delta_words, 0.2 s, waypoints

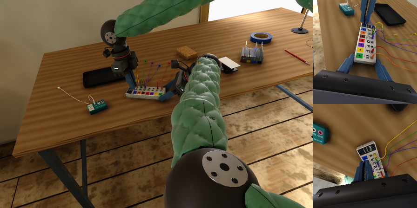R -128 440 634, 16 98 -6, 37 0 93, 5. L -5 484 626, -74 64 20, 26 0 97, 60. Camera 500, -5 65 75, 100 8 0

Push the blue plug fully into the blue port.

R down 6 tipaway 0 close 5 L down 5 tipright 1 close 14
